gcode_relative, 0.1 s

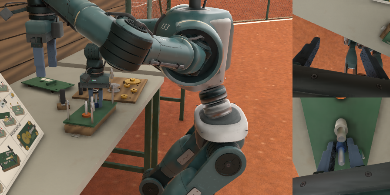R 381 -94 52, 0 -1 -100, 100 2 0, 24. L 417 322 317, 0 0 -100, 0 -100 0, 80. Base. Camera 118 1154 559, 5 -93 -35, -100 -6 2

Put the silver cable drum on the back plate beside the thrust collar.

T1 G91 G1 X0.1 Y-0.1 Z5.8 A0.0 B0.0 C0.0 S31.7
